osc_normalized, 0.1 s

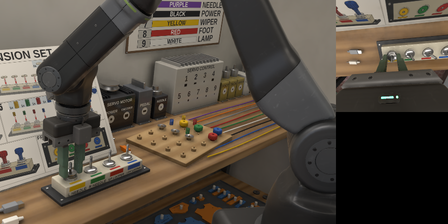R 339 390 56, 0 0 -100, 53 -85 0, 26. Base. Camera -448 431 492, 90 -28 -34, -25 -96 11

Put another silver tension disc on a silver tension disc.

[0.000, 0.000, 0.000, 0.000, 0.000, 0.000, 0.33, 0.000, 0.000, 0.000]
